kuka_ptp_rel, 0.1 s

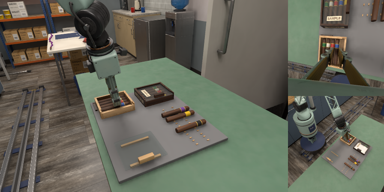R joints 3 31 118 35 26 -30, 733 48 872, 15 24 -96, -5 -97 -25, 23. Torso joints 22. Camera 586 -638 1261, 33 81 -49, 91 -40 -5

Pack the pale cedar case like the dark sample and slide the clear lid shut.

PTP_REL {A1 0.10, A2 -0.23, A3 -0.79, A4 -2.05, A5 0.01, A6 1.78}
